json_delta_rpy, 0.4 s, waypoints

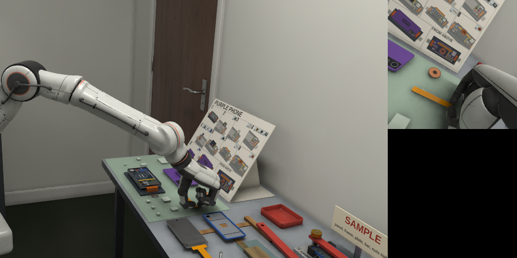R 672 -380 787, 2 7 -100, 96 -27 0, 0, tips 25 52 154, 26 79 157, 9 62 95, -14 58 85, -30 57 77. Base. Camera -102 -1286 1395, 61 75 -28, 79 -61 8

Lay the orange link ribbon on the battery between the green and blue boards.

{"arm": {"position": {"x": -0.3, "y": 0.0, "z": 8.4}, "thumb": {"thumb_x": 0.5, "thumb_y": 5.2, "thumb_z": -2.4}, "index": {"index_x": 1.1, "index_y": -5.4, "index_z": -2.9}, "middle": {"middle_x": 0.0, "middle_y": 0.5, "middle_z": -5.5}, "ring": {"ring_x": -0.5, "ring_y": 1.9, "ring_z": -4.9}, "little": {"little_x": -0.3, "little_y": 1.5, "little_z": -4.1}}, "base": {"forward": -0.1, "left": 0.1, "turn_left": 0.0}}
